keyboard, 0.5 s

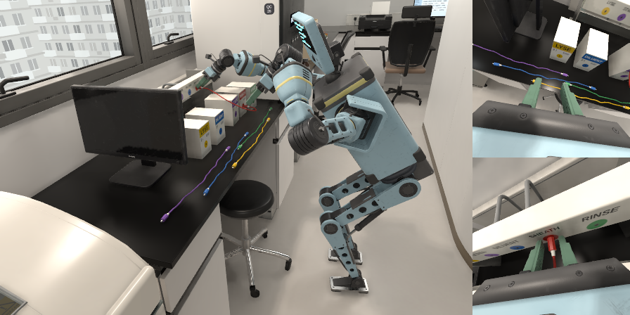R -220 465 1778, -73 67 11, 34 22 92, 30. L 34 386 1232, -64 75 18, 26 0 96, 38. Base. Camera 1504, -3 45 89, 100 6 0

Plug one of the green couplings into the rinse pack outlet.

R> d49 r51 s18 e9 l1
